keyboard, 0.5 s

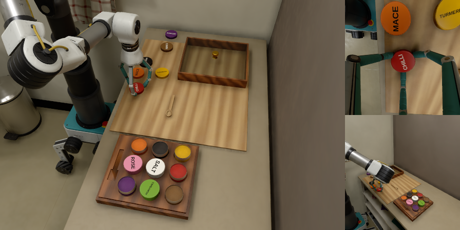R -153 851 840, 0 100 0, 81 0 -59, 52, tips 0 -31 197, 28 17 198, -28 19 199. Base. Camera 870, 0 78 63, 100 1 0

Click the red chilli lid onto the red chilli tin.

> d8 r53 s19 e2 x15 thumb 0 -1 2 middle -1 -2 0
